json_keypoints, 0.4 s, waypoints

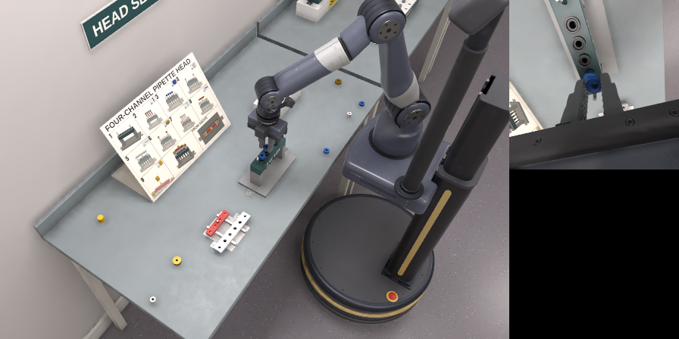R 362 322 168, 1 0 -100, -100 -1 -1, 20. Base. Camera -124 1115 1262, 34 -51 -79, -83 -56 1
{"arm": {"points": [361.4, 322.2, 288.0, 381.9, 322.7, 168.1, 342.3, 322.2, 167.8]}, "base": [0.0, 0.0, 0.000]}

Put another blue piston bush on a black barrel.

{"arm": {"points": [371.2, 305.1, 270.0, 381.8, 304.9, 150.0, 361.5, 304.6, 149.9]}}
